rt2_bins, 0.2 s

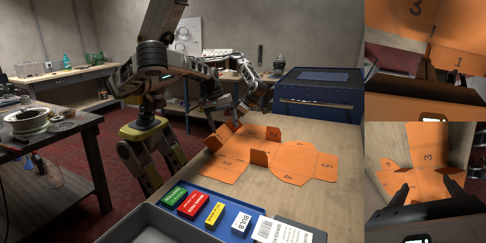R 414 -44 145, 31 1 -95, -95 -9 -31, 88. L 367 188 71, -53 0 -85, 0 -100 1, 2. Base. Camera 743 -816 508, -53 76 -37, 83 55 -6

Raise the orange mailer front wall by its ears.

0 128 128 121 131 126 116 42 136 128 127 128 157 128 255 128 128 128
